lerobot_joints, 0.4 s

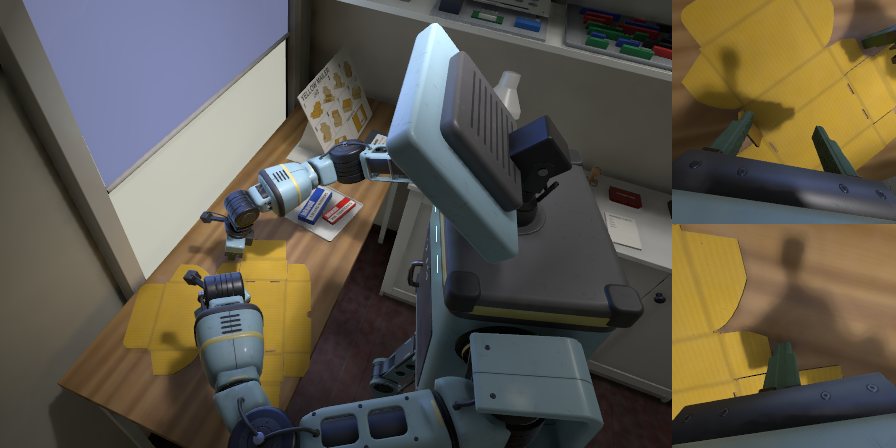R joints 69 28 -76 70 59 -72 31, 569 -203 14, 22 1 -98, 20 -98 4, 0. L joints 84 22 -91 86 73 -65 29, 511 32 96, 20 -24 -95, -62 -78 7, 80. Torso joints 519. Base. Camera 256 494 987, 3 -67 -74, -99 -14 8
{"right_j1.pos": 69.1, "right_j2.pos": 27.8, "right_j3.pos": -76.3, "right_j4.pos": 69.9, "right_j5.pos": 58.8, "right_j6.pos": -72.1, "right_j7.pos": 30.9, "right_grip.pos": 0, "left_j1.pos": 83.7, "left_j2.pos": 21.6, "left_j3.pos": -91.2, "left_j4.pos": 85.9, "left_j5.pos": 72.8, "left_j6.pos": -65.3, "left_j7.pos": 29.1, "left_grip.pos": 73, "t1.pos": 519.1, "forward.pos": 0.0, "left.pos": 0.0, "turn_left.pos": 0.0}

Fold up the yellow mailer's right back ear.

{"right_j1.pos": 68.7, "right_j2.pos": 27.4, "right_j3.pos": -76.4, "right_j4.pos": 69.0, "right_j5.pos": 58.6, "right_j6.pos": -71.4, "right_j7.pos": 30.4, "right_grip.pos": 0, "left_j1.pos": 81.6, "left_j2.pos": 18.7, "left_j3.pos": -89.7, "left_j4.pos": 78.6, "left_j5.pos": 80.7, "left_j6.pos": -61.9, "left_j7.pos": -7.6, "left_grip.pos": 73, "t1.pos": 518.7, "forward.pos": 0.0, "left.pos": 0.0, "turn_left.pos": 0.0}
